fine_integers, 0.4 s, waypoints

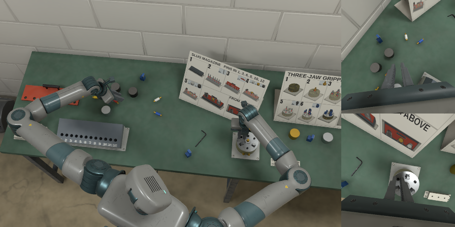R 624 -174 92, 0 -1 -100, 37 -93 1, 15. L 533 474 121, 36 -21 -91, -50 -86 0, 19. Base. Camera -92 -252 1846, 35 23 -91, 46 -89 -5
62427,-17403,9239,30762,5884,-48,1484,53263,47446,12131,28591,-7720,6303,1927,0,0,0

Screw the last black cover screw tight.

62454,-17437,9440,26754,16465,-189,1484,53254,47426,12144,28604,-7727,6301,1927,-5,-1,0
